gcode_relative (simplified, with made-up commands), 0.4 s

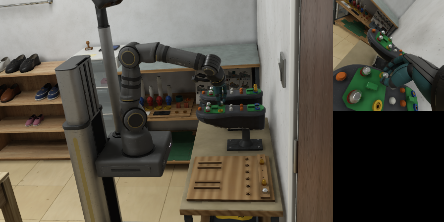R 420 64 191, -1 -1 -100, 32 95 -1, 17, tips 13 25 104, 20 53 105, 6 55 105. Base. Camera 515 -1448 790, -20 90 -38, 98 17 -11

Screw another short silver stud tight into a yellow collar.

G91 G1 X0.2 Y0.4 Z-0.8 A0.0 B-0.2 C-5.6 S13.2
M100 (thumb) 0.1 -2.7 0.1
M100 (index) 0.3 0.1 -0.6
M100 (middle) 0.0 -2.1 0.6
